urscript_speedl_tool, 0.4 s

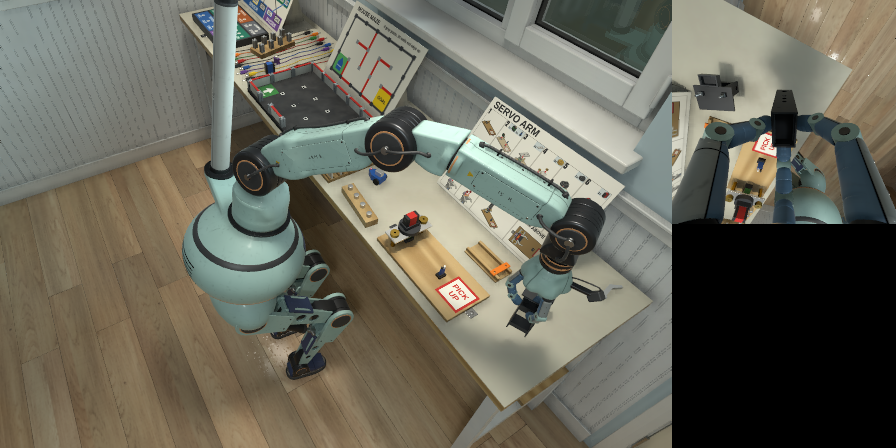R 420 825 507, 1 100 0, -91 1 -42, 27, tips 0 -21 145, 19 11 146, -18 10 145. Base. Camera 1734, 1 75 66, 100 -2 0

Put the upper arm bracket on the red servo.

speedl(in_tool([-0.212, 0.009, -0.036, 0.02, 0.00, -0.99]), a=5)
rq_move(233)
set_thumb([0.000, 0.000, 0.000])
set_index([0.000, 0.000, 0.000])
set_middle([0.000, 0.000, 0.000])
set_base([0.000, 0.000, 0.000])
